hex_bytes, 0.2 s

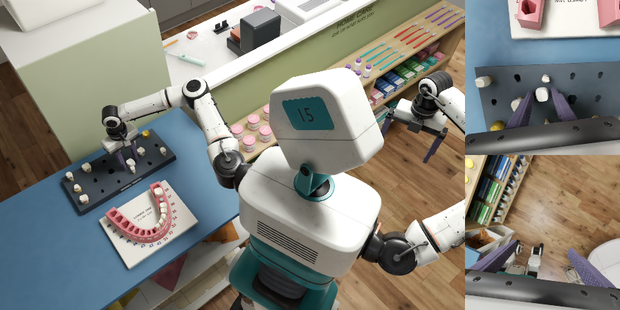R 490 942 736, 0 100 0, 84 0 -54, 128. L -443 1189 893, 0 100 0, -72 0 -69, 45. Base. Camera 1235, -3 79 61, 100 4 0

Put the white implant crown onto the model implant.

8008008008008008000007FE80280A7FE7FF801F62800800800
